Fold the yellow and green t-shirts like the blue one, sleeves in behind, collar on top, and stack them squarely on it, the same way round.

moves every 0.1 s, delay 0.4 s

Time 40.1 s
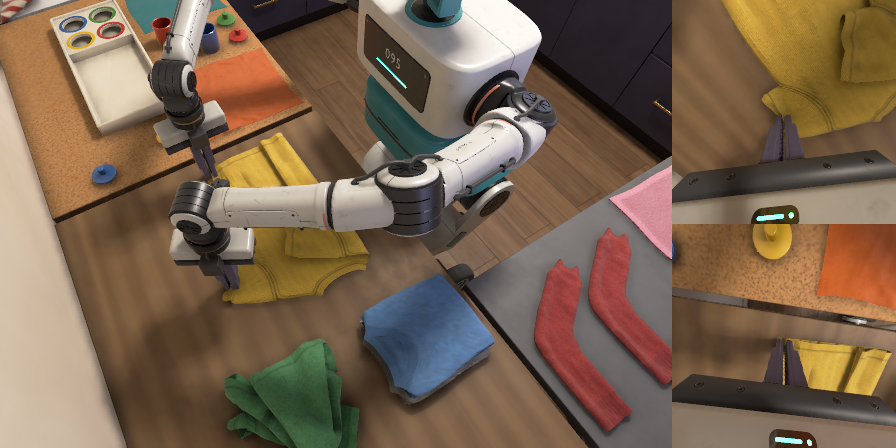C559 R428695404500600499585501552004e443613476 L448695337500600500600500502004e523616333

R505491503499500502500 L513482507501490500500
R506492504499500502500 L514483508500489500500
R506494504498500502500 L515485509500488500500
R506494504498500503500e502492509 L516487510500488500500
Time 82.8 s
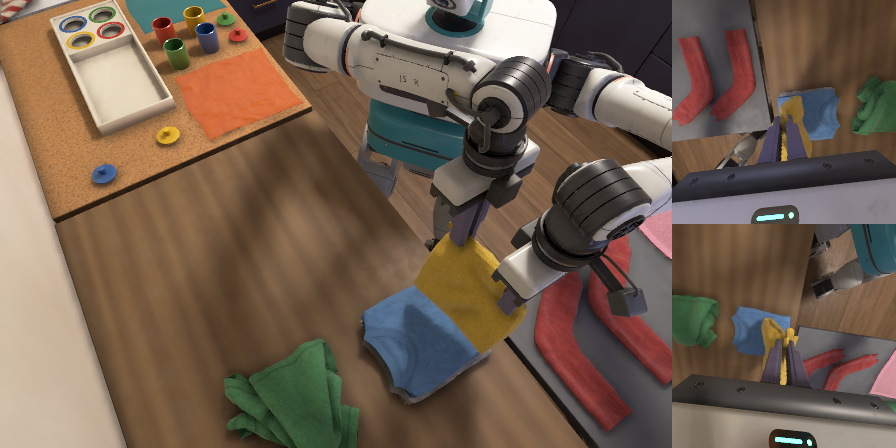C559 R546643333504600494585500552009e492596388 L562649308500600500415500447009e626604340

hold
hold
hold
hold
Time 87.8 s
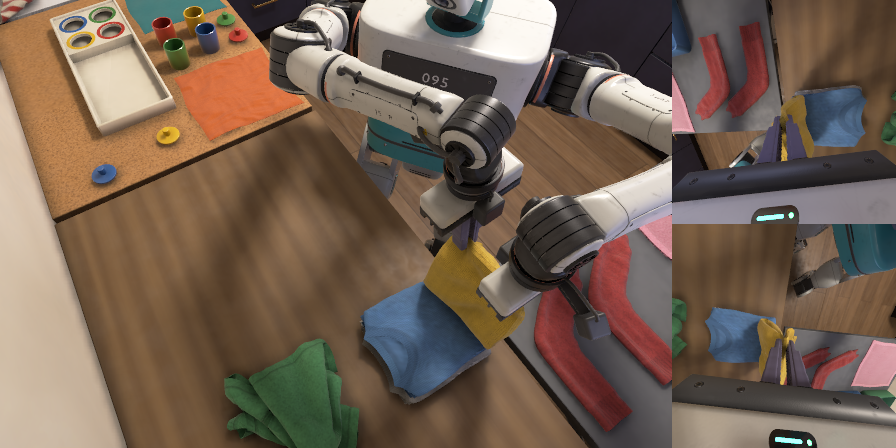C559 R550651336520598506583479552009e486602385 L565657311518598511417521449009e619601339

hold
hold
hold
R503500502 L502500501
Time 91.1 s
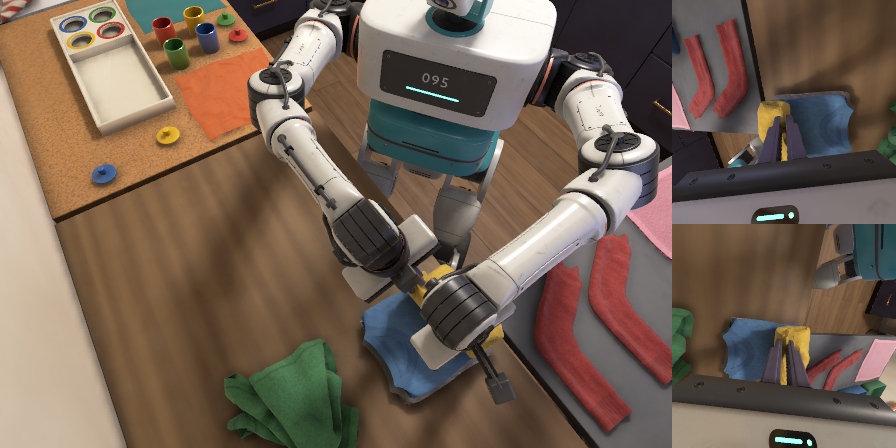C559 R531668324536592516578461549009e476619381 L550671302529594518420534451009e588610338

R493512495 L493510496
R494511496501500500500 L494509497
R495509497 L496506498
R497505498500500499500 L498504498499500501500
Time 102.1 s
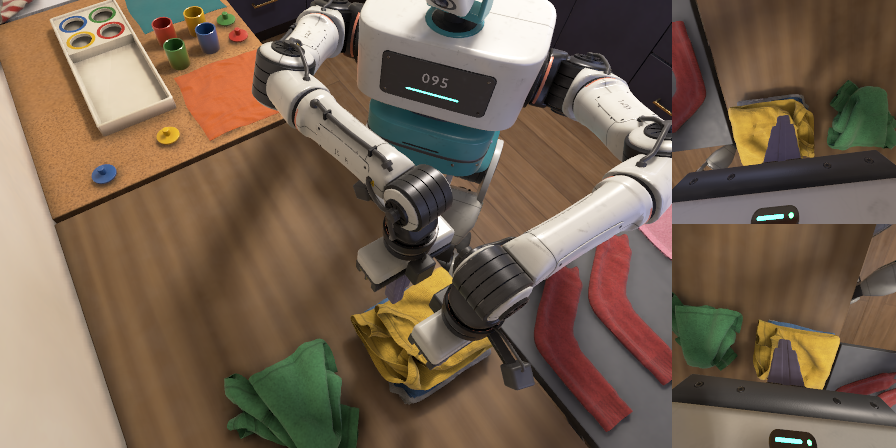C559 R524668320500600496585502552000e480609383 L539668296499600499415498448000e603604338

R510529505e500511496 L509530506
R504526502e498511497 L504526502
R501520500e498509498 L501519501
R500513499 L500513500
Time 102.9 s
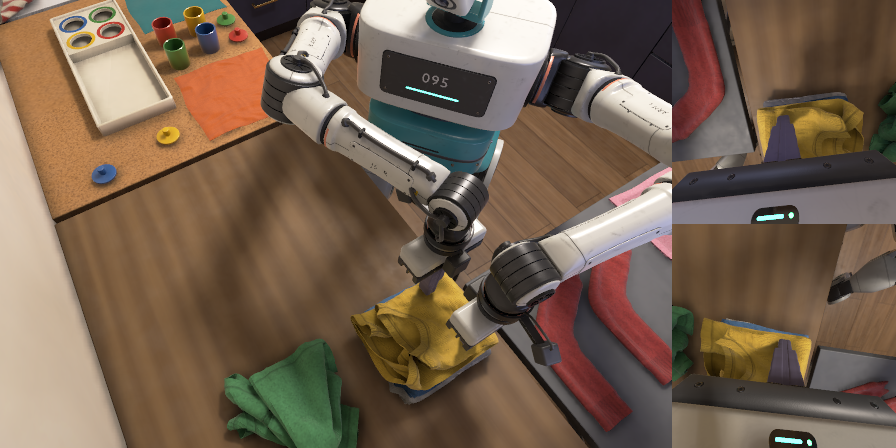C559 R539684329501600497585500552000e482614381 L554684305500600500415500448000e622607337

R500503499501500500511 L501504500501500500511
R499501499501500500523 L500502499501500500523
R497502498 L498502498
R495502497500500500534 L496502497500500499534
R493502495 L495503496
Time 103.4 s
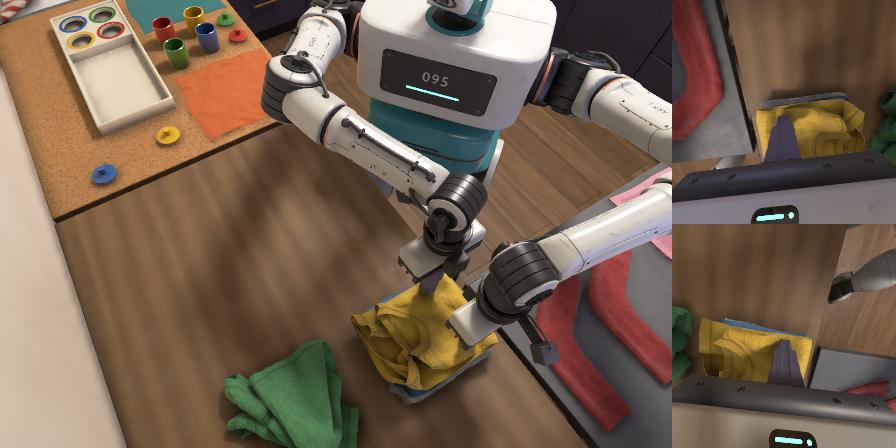C559 R540684329502600496585501552000e482614381 L554684305499600499415499448000e622607337

R493502495500500500531 L495503496501500499513
R493503495 L494503496
R493503496501500500512 L494503496500500500512
R493502495 L493503496
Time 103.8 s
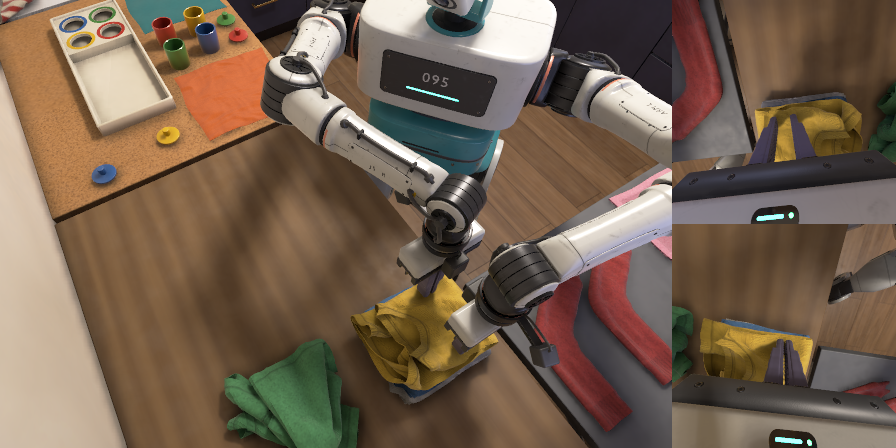C559 R539684329502600497585500552015e482614381 L553684304500600500415499447033e621607337

R494502496500500500513 L493503496500500500512
R493503495 L493502495
R493503496500500500512 L494503496500500500512
R492502495 L493503496
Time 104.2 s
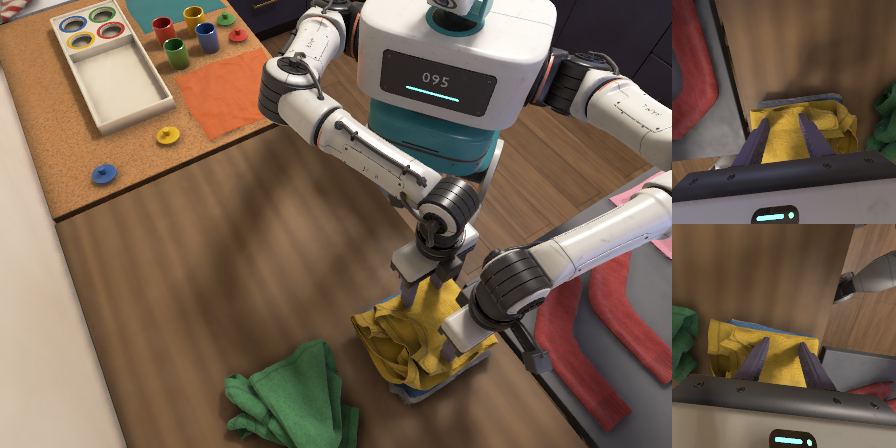C559 R536684327502600497585500552056e481615381 L551684303500600500415500447057e617608336

R493502495500500500512 L493503496500501500512
R492502495 L493502496
R493503496500500500512 L494503496500500500512
R492503495 L493503496500500500500
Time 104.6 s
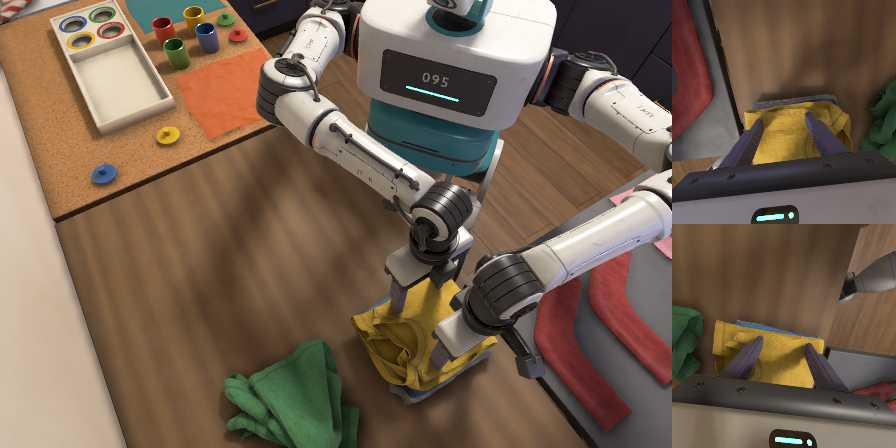C559 R534684326502600497585500552080e480615381 L549684301500600500415500447080e614608336

R492502495501500500512 L494502496501500500512
R492502495 L493502496500500500500
R493503496500500500512 L494503496500500500512
R492502495 L493502496
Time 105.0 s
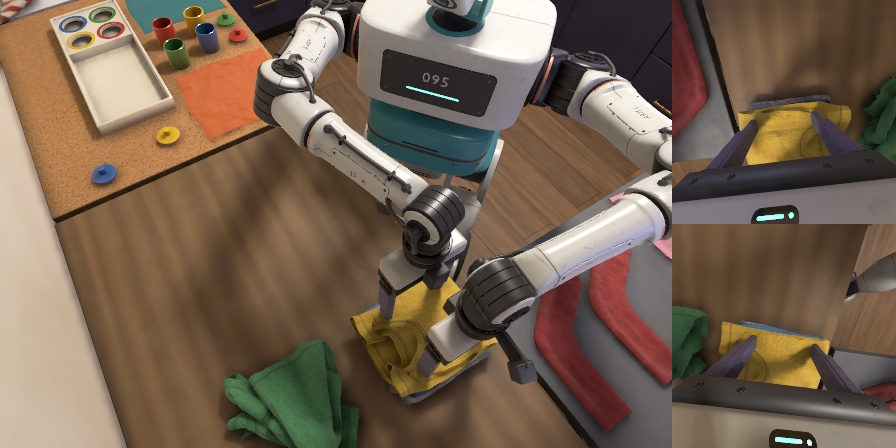C559 R532684324503600497585499552103e478616381 L546684300500600500415500448103e611609335

R493502496 L494502496
R493501496500500501497 L493501496
R493501495 L493501496
R495502496500500501509
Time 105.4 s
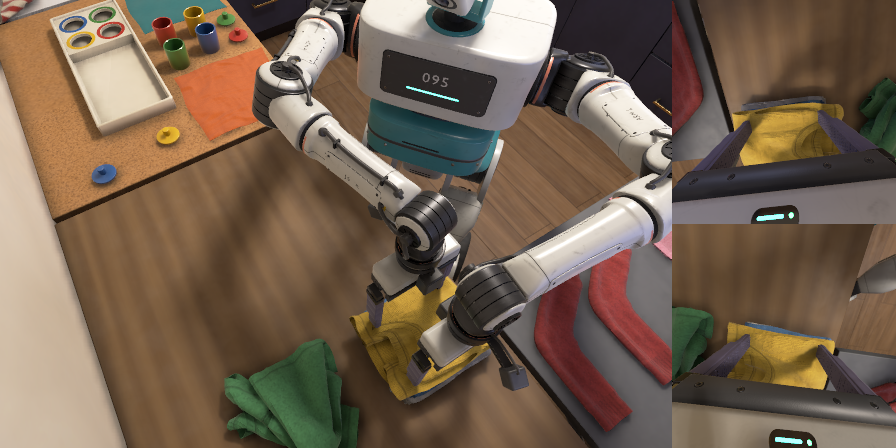C559 R529684323503600498585499552126e478616381 L544684298501600501415501447126e608610335

hold
R498501499 L498501499
hold
hold
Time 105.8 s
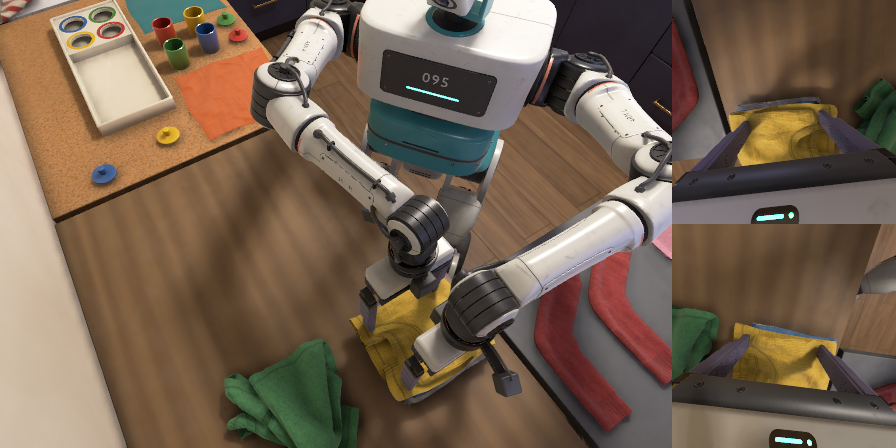C559 R527684321503600498585498552124e477617381 L541684297501600501415502447127e605610335

hold
hold
hold
hold
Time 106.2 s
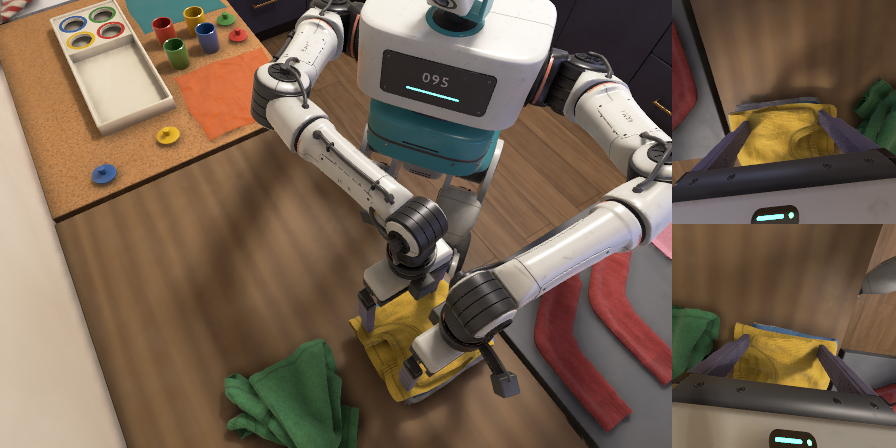C559 R526684321503600498585498552126e477617381 L541684297501600501415502447127e604610335

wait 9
R498494499 L499494499
R498486499500500500497 L499486499500500500497
R498475500500500500496e503485504 L498475499499501501500
R496468502500501501490 L496468499499502501490
R491466505500503502500 L494466498499503501500
R484469507500504503491 L490469497499505502481
R479471510500505504500 L488471496499507503500
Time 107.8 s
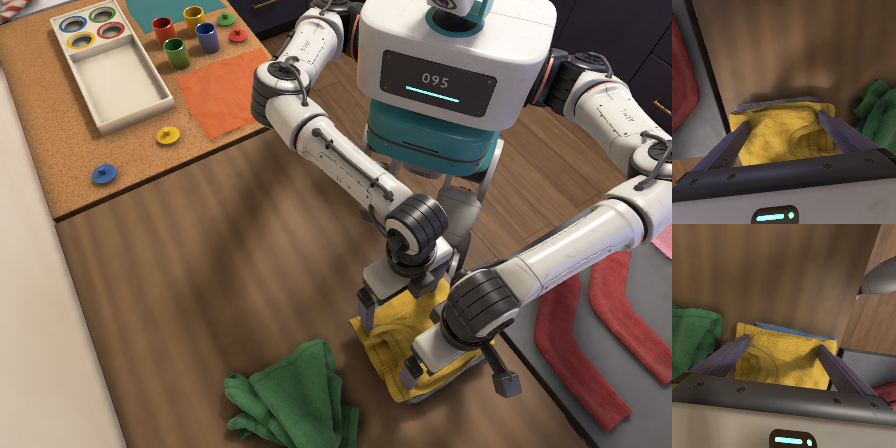C559 R526681321503600498585498552126e477616381 L541681297502600501415502447126e604609335

R477473511500506504492 L487473495498508503491
R476476512500507503500e485484514 L486476495498508502500
R474478513499508502493e482484515 L486478495498509501493
R473480514499508502500e480487516 L486480495498510501500
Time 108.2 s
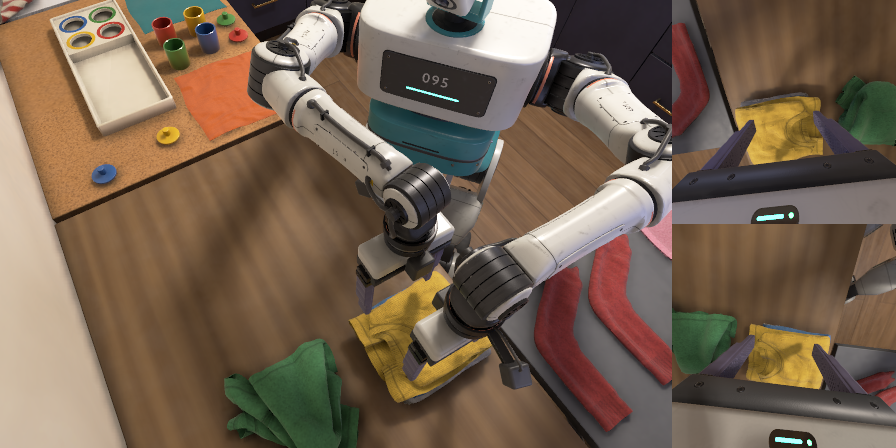C559 R522667323500600498587501549107e477608384 L538667296499600500412499452107e601605337

R472482514499508501494e481488515 L486482496498510502494
R471484514499508501500 L486484496499510501500
R471486515499508501496 L486486495499510501496
R473489513500507501500 L487490496498509501500
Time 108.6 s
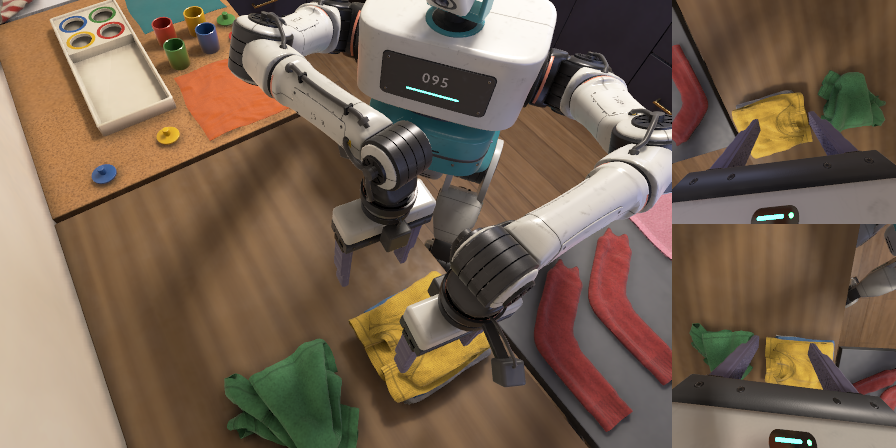C559 R511656328496600497592505539092e470601390 L532656294496600497407495464091e594602339

R478492511500506501500 L490493496498508500500
R484495508500505501500 L493496497499506500500
R488498506500504500500 L495498499500504500500
hold
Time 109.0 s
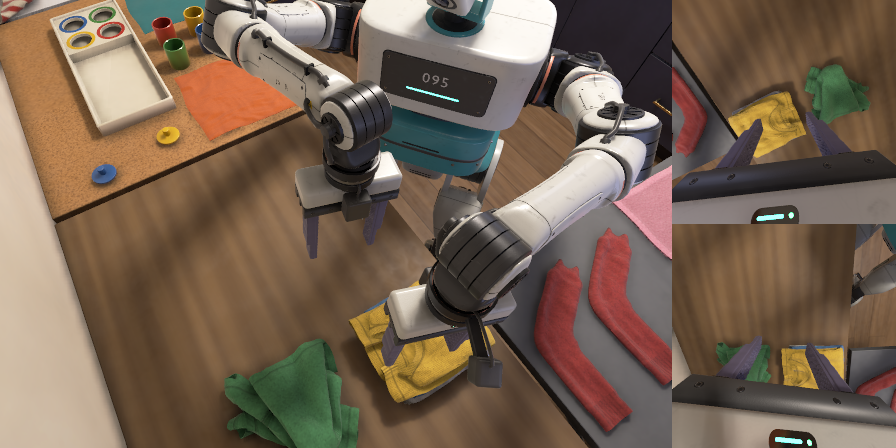C559 R498649334494600495596508528082e460597398 L526649292493600497403493479081e584602342

R499500501
hold
hold
B500500499
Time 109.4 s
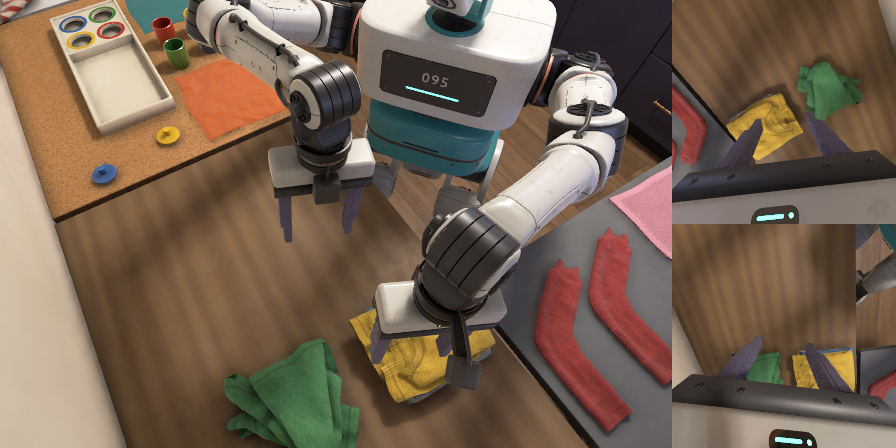C559 R491646338493600495598508520082e455596402 L523646291492600496401492488081e577604345

B500500490
B500500474
L498500501 B500500457
R498500501 L497500501 B500500445
B500500438
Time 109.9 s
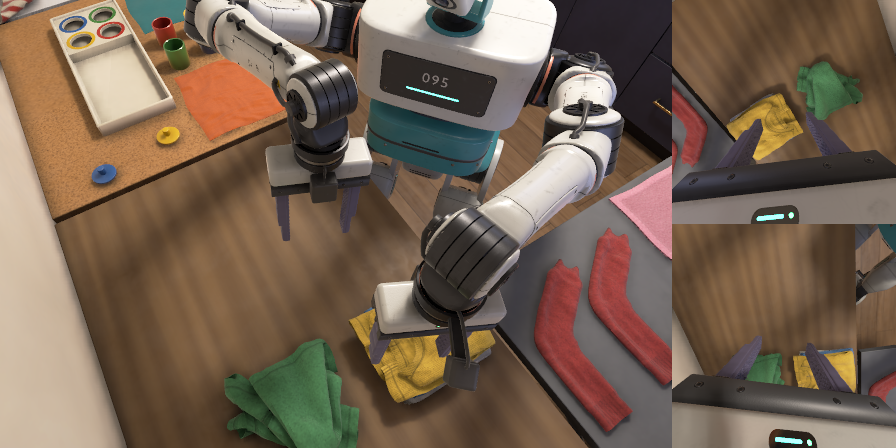C559 R490646338493600495598508520082e455596402 L523646291493600496401492489081e576604345

B500500437
B500500443
B500500454
B500500469
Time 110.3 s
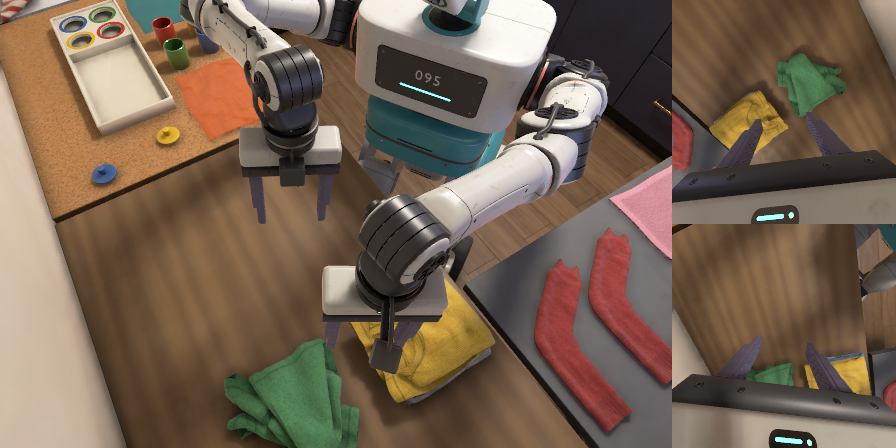C559 R478646347492600496599508508082e451596415 L505646296492600497400492501081e564604344

B500500486
R501500498 L502499499
hold
L500500499
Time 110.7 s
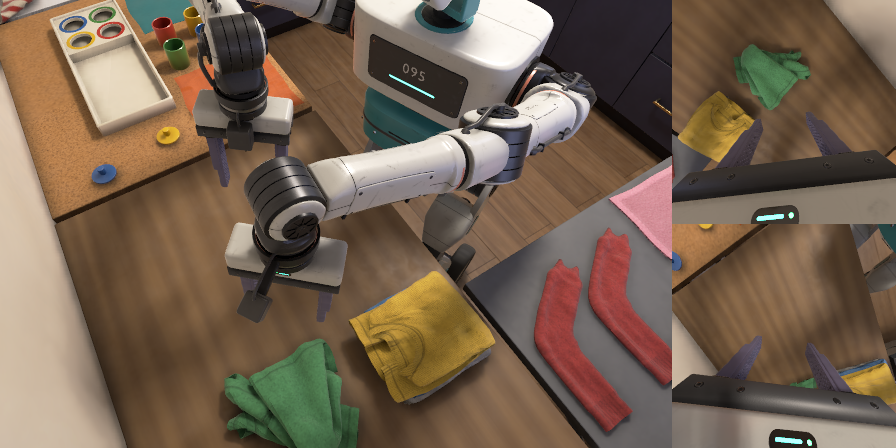C559 R463646362492600498599508491082e447596434 L480646307492600498402492518081e547604344

hold
hold
hold
R500500501 L501500499500503500497
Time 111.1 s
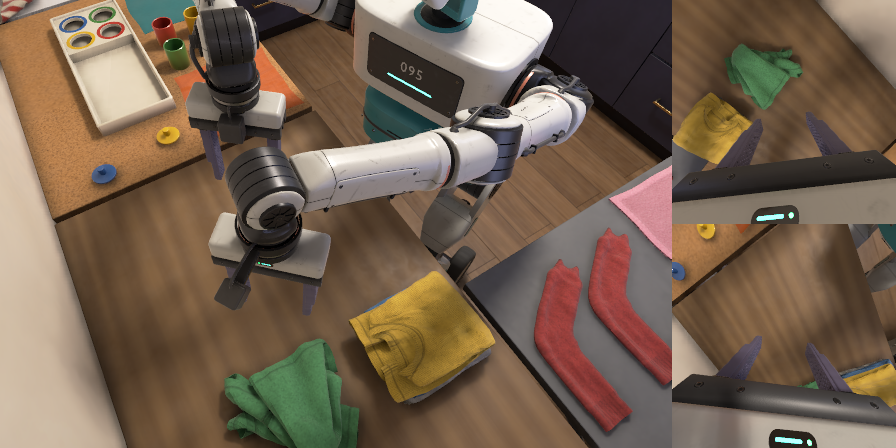C559 R461646364492600498599508488082e447596436 L477646309492600498402492520081e545604344

R499500503 L501500499500508499495
R499500506500501499500 L502501498499512499500
R499500507500501498500 L502502498499516499500
R500500508 L503501496499518498500
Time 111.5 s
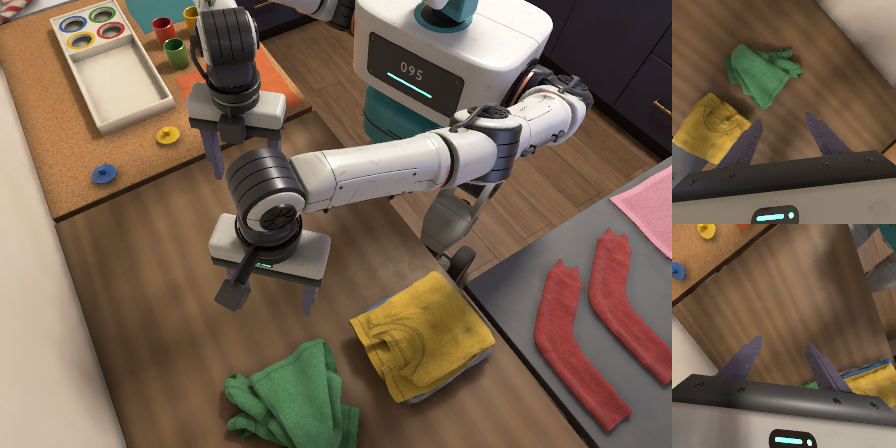C559 R461646364492600498599508488082e448596436 L477646309492600498402492520081e545604344

R500500508501500499497 L503502497499518498494
R499500508501501498500 L503503498499517498500
R500500508 L504503496499517499496
R500500508500501499500 L504504498499518499500
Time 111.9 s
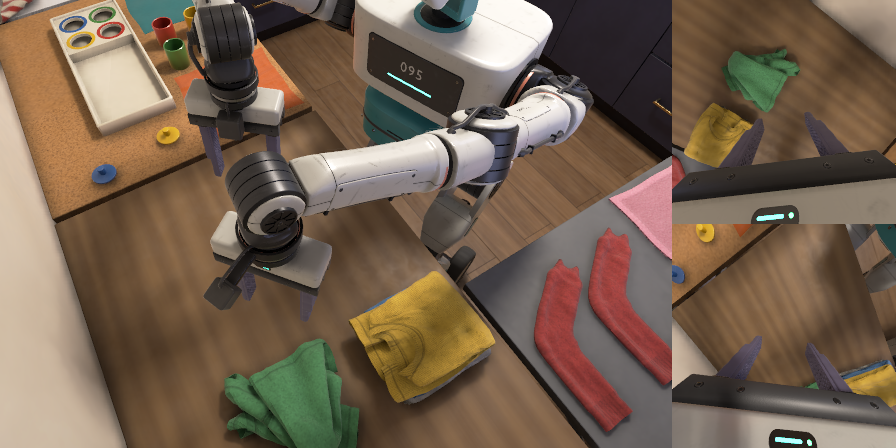C559 R461646366493600498599507487082e446597438 L478647308493600499407493537076e544605345

R500499507500501499500 L505504497499518499497
R501500508500501499500 L504504497499517499500
R500500508500501499500 L504505498500517499496
R500500508500501499500 L505505498500518499500
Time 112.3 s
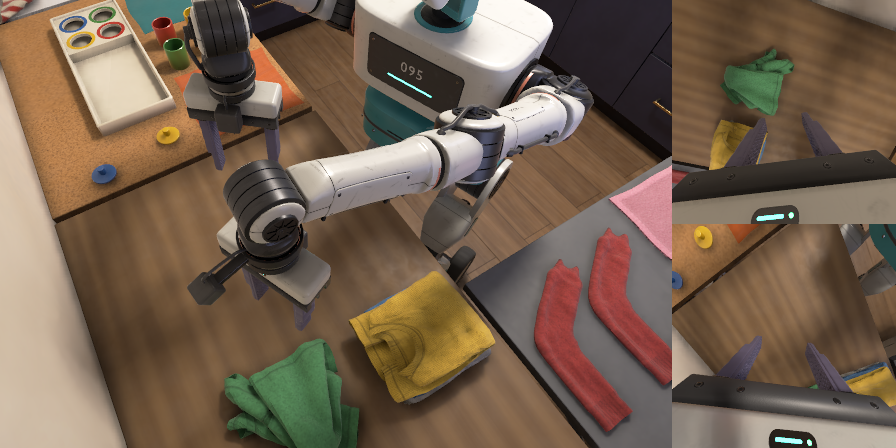C559 R461646370495600499599505487082e444597441 L479648307495600499421496561066e541606346

R501500508501501499500 L505506497500518499496
R501500508501501499497 L505506498500518499500
R500500508500501499500 L505507498500517499497
R500500508500501499500 L505507498499517499500
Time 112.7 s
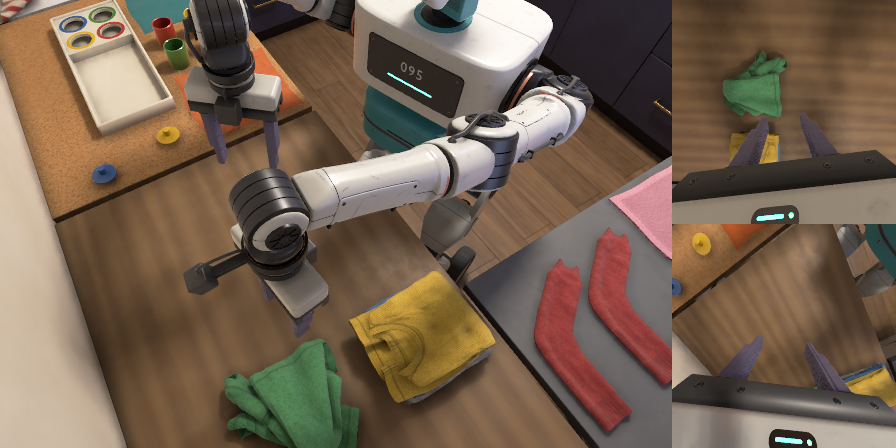C559 R461646373496600499599504485079e442597444 L481650306496600499440498580059e545606343

R501500508500501499500 L505507499499518499495
R501500508500502499500 L506507498500518499500
R501500508 L506507498500517499496
R501500508501501499500 L506508498500517500500
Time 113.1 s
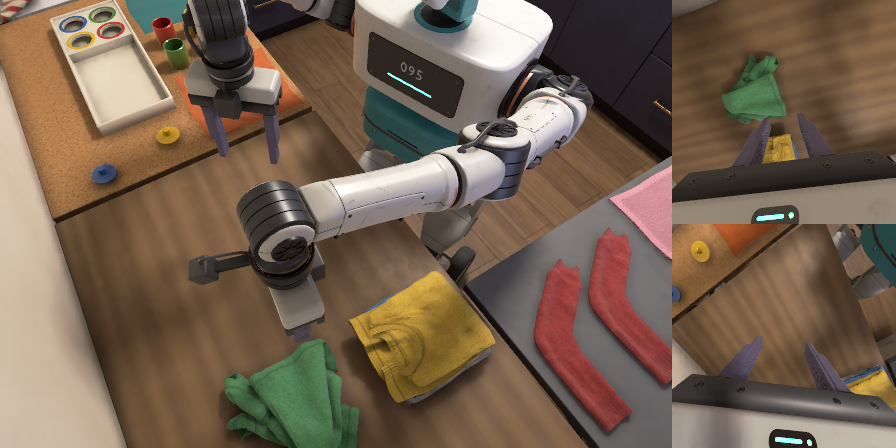C559 R461646377498600499599502483079e441598447 L483652305498600500464499593052e548606340

R501500509501501499497 L506508498500518500496
R501500509500502500500 L506508498501518499500
R501500508500502500500 L506508499500517499496
R501500508e500497507 L506508499500517500500
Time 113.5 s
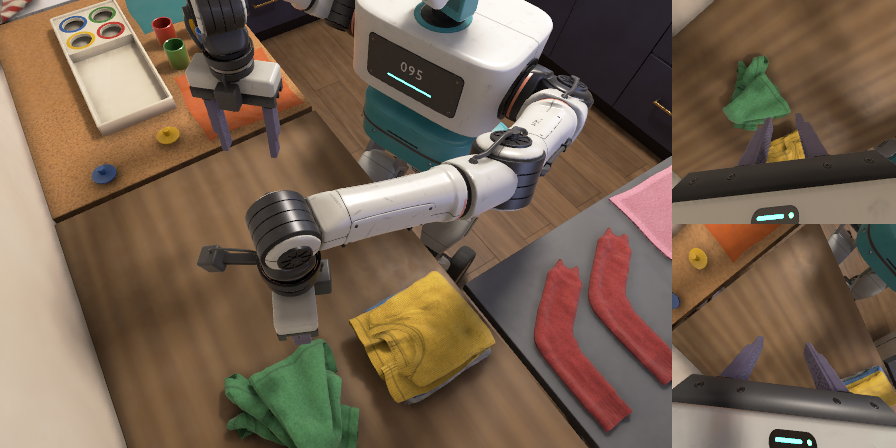C559 R461646381499600499598501481076e440598450 L486656304499600499491500600043e552607336

R501500508501501499497 L506509498500518500495
R501500508 L506509498500518500500
R501500509500502500500 L506509499500518500495
R502499508 L507509499500517500500
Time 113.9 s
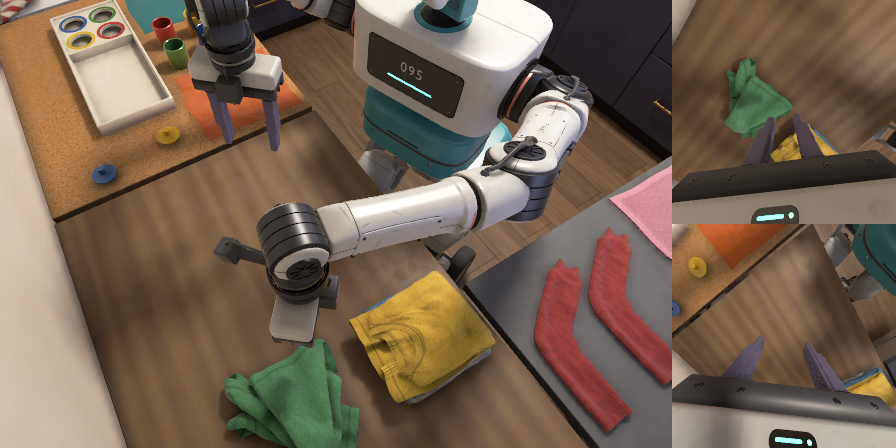C559 R462646384499600499598500479073e438599453 L488659303500600500518500598035e556608333

R502500508500501500495 L507509499500517500495
R501500508500502500500 L508509498500518500500
R501500508500502500497 L508509499500518500495
R502500508 L508510500501517500500e510501495
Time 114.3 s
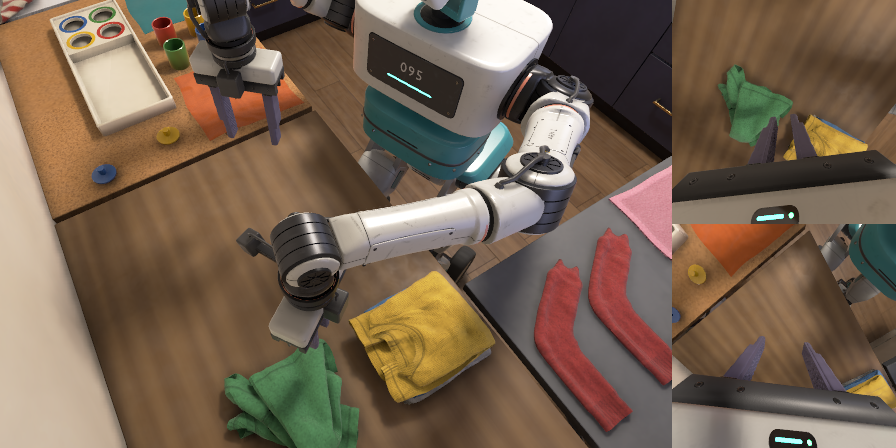C559 R462646388500600500597500477070e438598457 L491663303500600500545500590025e560610330

R502500508500502500500 L508514500501517499497
R503500509500503500500 L508521500500516500500
R503500510 L507529500500514500500
R502500508501502500500 L505532500500509500500
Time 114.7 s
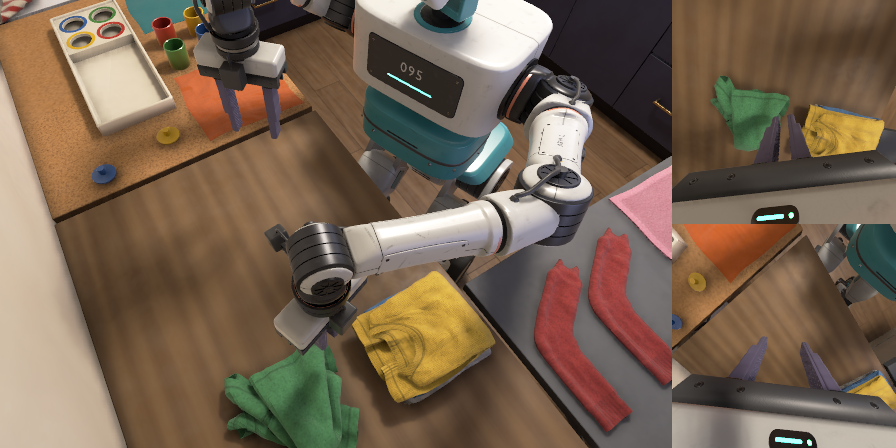C559 R463646392500600500597500475062e437598460 L495667302499600500567501574015e565612326

R501500505 L502530500500504500500
R501500503 L501523500500502500500
L501516500
L500508500
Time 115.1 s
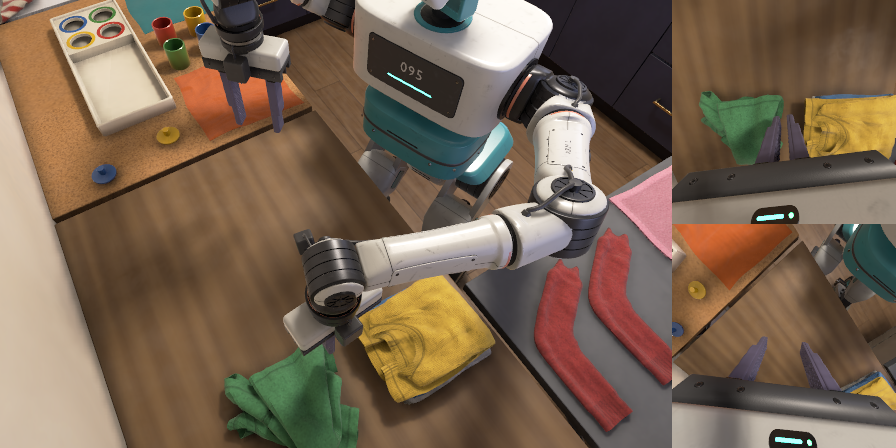C559 R464646396500600499596500472062e437598463 L498677302500600500583500556012e570615323

R500500500500501500500
hold
hold
hold
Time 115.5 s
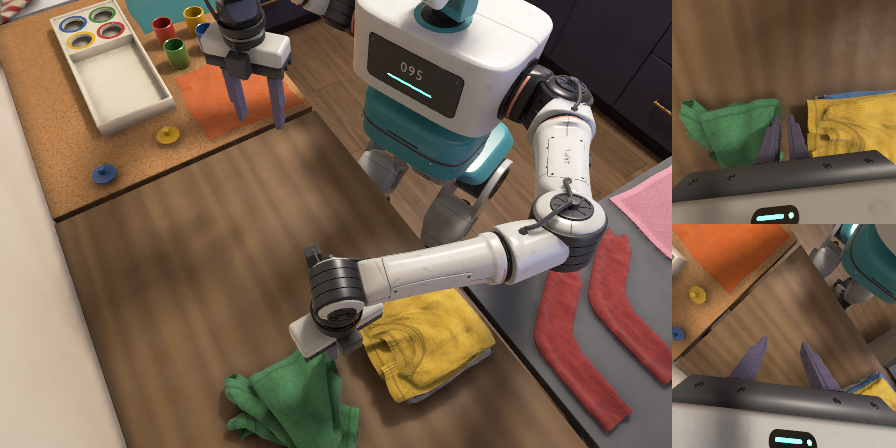C559 R465646397500600500596500471062e436598464 L499687302500600500586500552012e571619322

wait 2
L500504499
L501509499
L501511499
L499508498500500500508
L497505497
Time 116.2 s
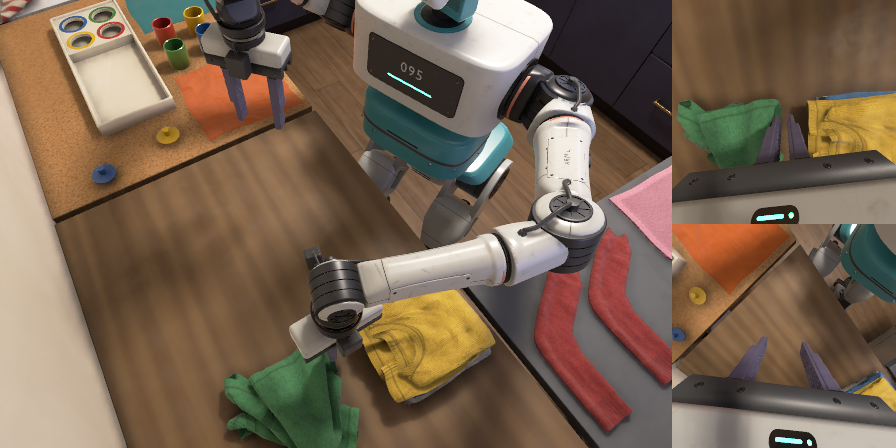C559 R465646397500600500595500470062e436598464 L499688302500600500585500552012e571620321

L495503497500500500516
L493501496
L493500496500500500522
L492500496
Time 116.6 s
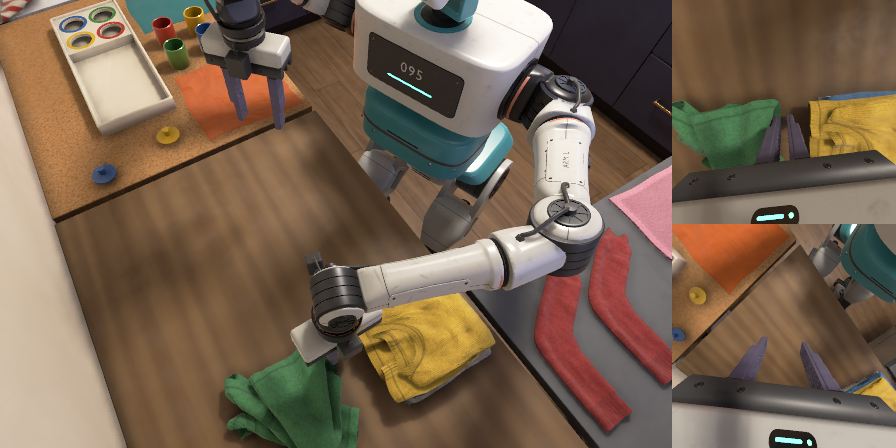C559 R465646397500600500595500470062e436598464 L499691301500600500585500552012e571622321

L492500495
L494500496
L496501497
L497504498
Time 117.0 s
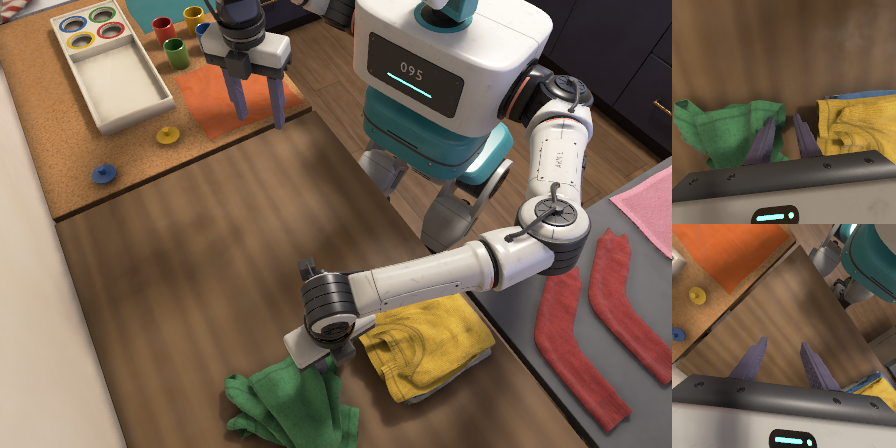C559 R464646397500600500595500470062e436598464 L496692300500600500585500552034e568623322

L499507500
L500508500
L500507500
L500505500
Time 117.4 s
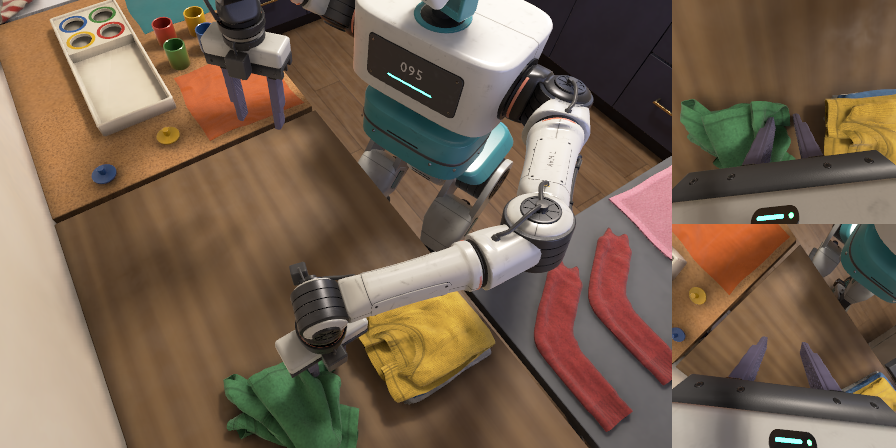C559 R465646397500600500595500470062e436598464 L493692298500600500585500552034e564623324

hold
hold
hold
hold
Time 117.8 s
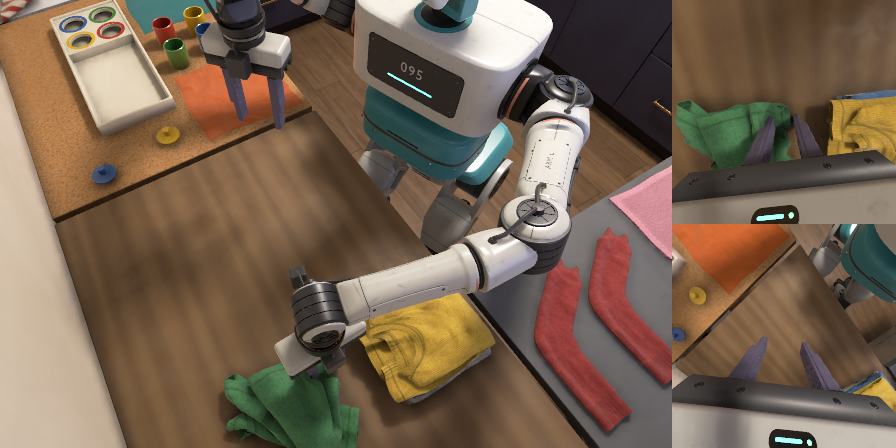C559 R465646397500600500595500470062e436598464 L493695298500600500585500552034e564625323

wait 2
L500503499498500503500
L500504499496500506495
L501503500497500505500
L501502500499500502490
L500502499
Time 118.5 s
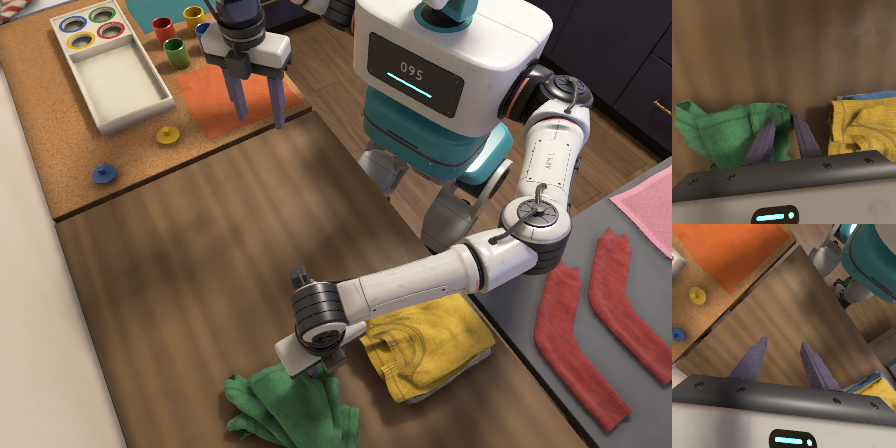C559 R464646397500600500595500470062e436598464 L493696298499600500585501552034e564625323

L500502499500499500495
hold
L500503500500500501494
hold
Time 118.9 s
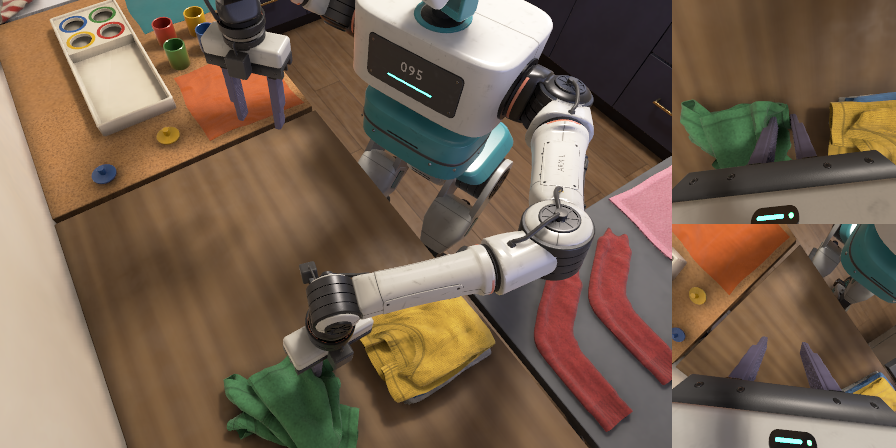C559 R465646397500600500595500470062e436598464 L493696298493600496585508551025e570624321

L500503499500500500496
L499503499500500500500
L500503500500500500496
L500503500500500501500
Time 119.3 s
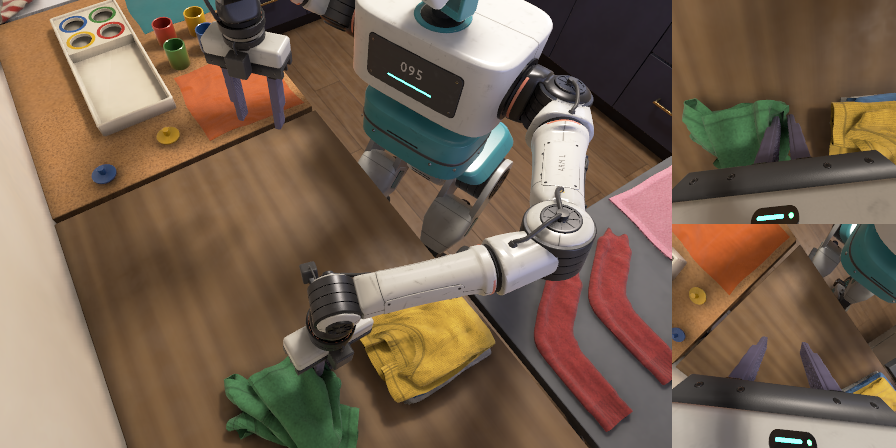C559 R465646397500600500595500470062e436598464 L493696298492600495585510552014e570624321

L499503499
hold
L499503500500500500500
hold
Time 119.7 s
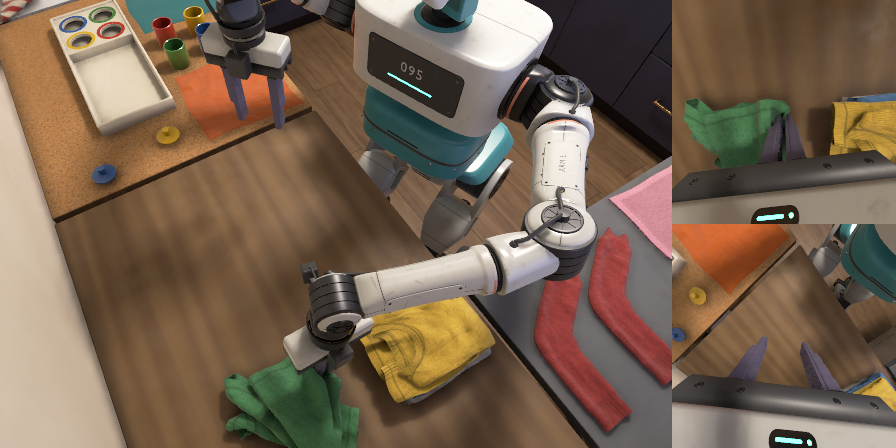C559 R465646397500600500595500470062e436598464 L492696298491599494585511552007e571624321

hold
L500503500500500500500
hold
hold
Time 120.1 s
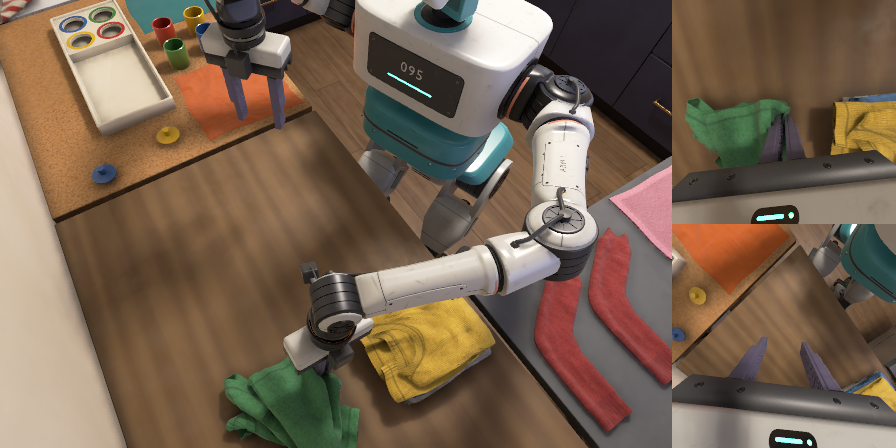C559 R465646397500600500595500470062e436598464 L492696297490599494585512552006e571624321

L498498502500500501500
L496491505
L493482509499500502500
L490475512498500503495
L489473512497500504500
L488474511498500504500
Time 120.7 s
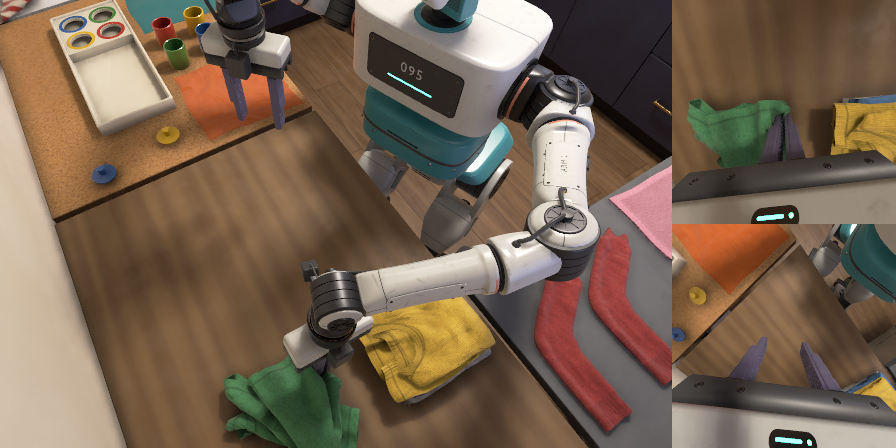C559 R465646397500600500595500470062e436598464 L491695298489599494585513552005e571624321

L486474510498500505500e498486504
L484474511497500505500e497483506
L485474510497500505500e496487505
L485474510498500505500e496489505
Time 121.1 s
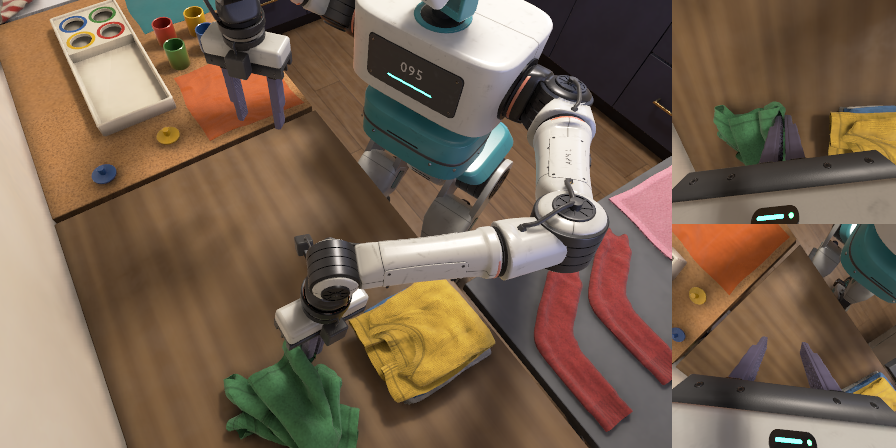C559 R464646397500600500595500470062e436598464 L487684303484598490584518551004e572619321

L486473510498500505500
L487473510497500505500
L488472509496500505500
L488472509497500505500
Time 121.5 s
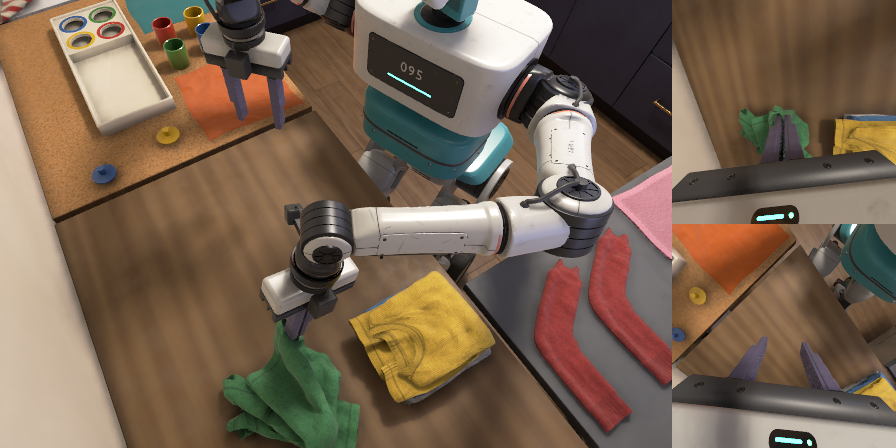C559 R464646397500600500595500470062e436598464 L481673307477596486582527550004e571613324

L489472509497500505500
L490472509497500506500
L490471509497500506500
L490471509497500505500
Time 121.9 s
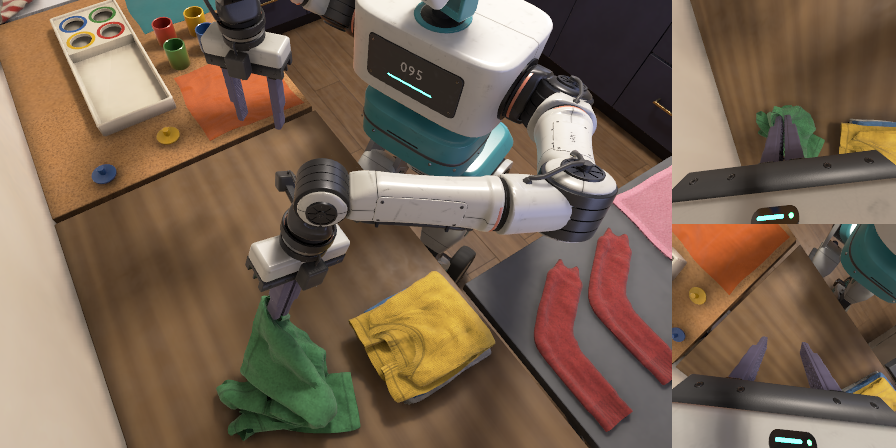C559 R465646397500600500595500470062e436598464 L475661312470594482580535549004e569608326

L492475508497500505500
L494479506497500505500
L496484504498500503500
L496489503499500502500
